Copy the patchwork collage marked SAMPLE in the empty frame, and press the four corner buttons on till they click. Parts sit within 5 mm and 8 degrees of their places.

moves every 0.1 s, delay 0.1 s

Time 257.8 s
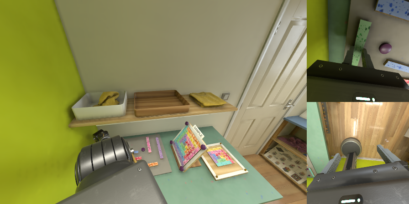C528 R623599216500600500549500413110e622521155 L394705398501600500598499519025e440627342 E561528

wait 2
L500495500
L502488499
L510479496500501500500
L521475492500502500500
L537480485500505500500
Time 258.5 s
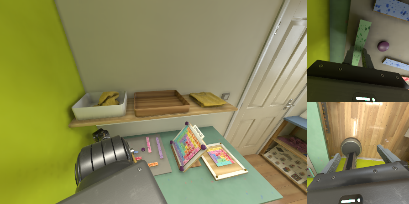C528 R623598216500600500549500413110e622521155 L395701398500600500598500519025e442629339 E561528

L549489481500507500500
L556497479500509500500
L556499479500510500500
L555501479501510501500
L555501479503510502500
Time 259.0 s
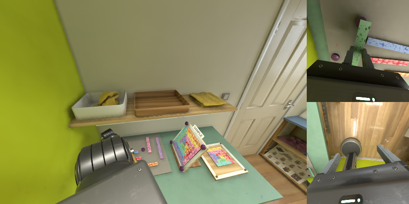C528 R623599216500600500549500413110e622521156 L418695389499600501600501507025e453643321 E561528

L555501478503510502500
L555500478503510502500
L555499478503510501500e507508463
L556499478503511501500
L555500477502511500500
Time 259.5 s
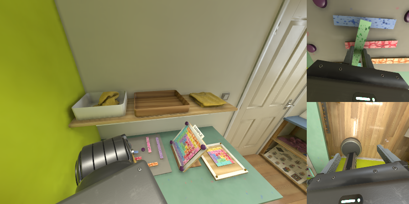C528 R623599216500600500549500413110e622521156 L442695380496600506600505492025e460649301 E561528

L555500477501510499500
L554500476501510498500
L554500474500510498500
L554501471500511499500
L552500470499510499500
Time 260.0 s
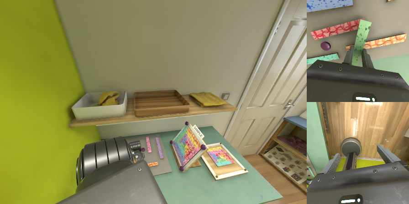C528 R623598216500600500549500413110e622521155 L472695366498600510596504472025e460650287 E561528

L550501468499510498500
L548501466498510498500
L547501463498510498500
L544500460498510499500
L542500460498510499500
